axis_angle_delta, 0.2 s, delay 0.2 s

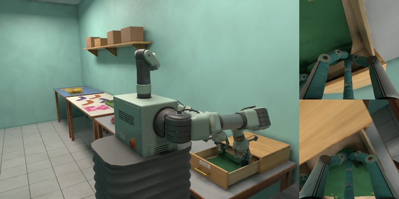R 643 -78 82, 38 0 -93, -80 -50 -33, 0, tips 0 -9 143, 8 2 142, -5 2 142. L 643 78 82, 37 0 -93, 0 100 0, 2, tips 0 7 143, 14 -3 143, -1 -4 141. Base. Camera -440 -819 691, 51 84 -20, 85 -52 -3

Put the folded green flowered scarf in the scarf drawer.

right position: 0.0 0.0 0.0; gripper: 4.2; thumb: 0.0 -2.1 0.4; index: 1.8 1.3 0.5; middle: -2.1 1.3 0.5
left position: 0.0 0.0 0.0; gripper: 4.2; thumb: 0.0 2.3 0.4; index: 1.0 -1.3 0.4; middle: -2.7 -1.1 0.6
base: 0.0 0.0 0.0
